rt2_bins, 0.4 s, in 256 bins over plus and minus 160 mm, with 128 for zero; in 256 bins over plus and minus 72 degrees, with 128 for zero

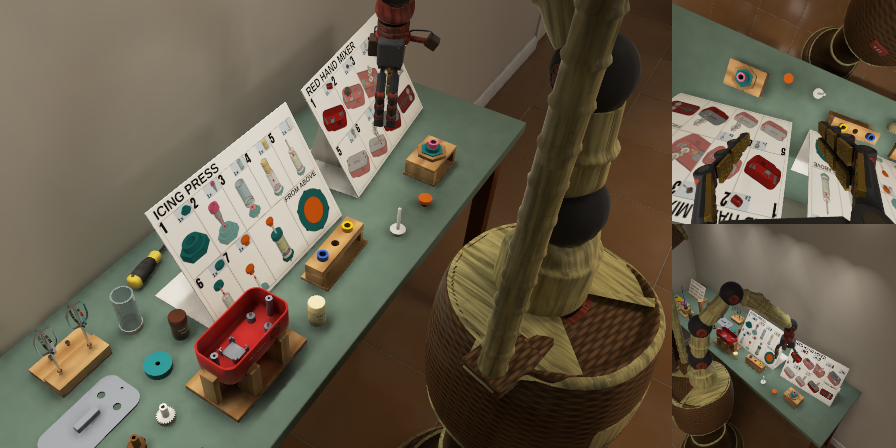R 541 -105 1120, 1 -1 -100, -66 75 -1, 105. Base. Camera -315 750 1960, 54 -45 -71, -63 -77 1

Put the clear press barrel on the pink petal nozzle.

0 131 215 144 128 128 152 39 128 128 128
